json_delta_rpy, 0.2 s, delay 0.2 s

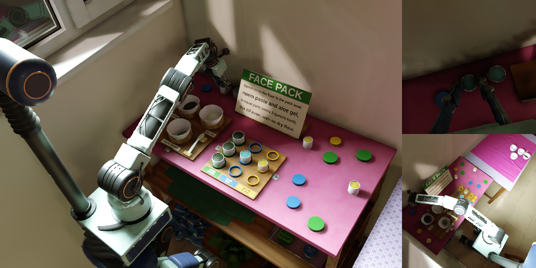R 767 166 30, 31 -1 -95, -1 -100 1, 41. Base. Camera -272 -727 1146, 47 51 -72, 62 -77 -13

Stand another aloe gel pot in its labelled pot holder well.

{"arm": {"position": {"x": -15.3, "y": -13.6, "z": 32.8}, "grip": 0.26}}
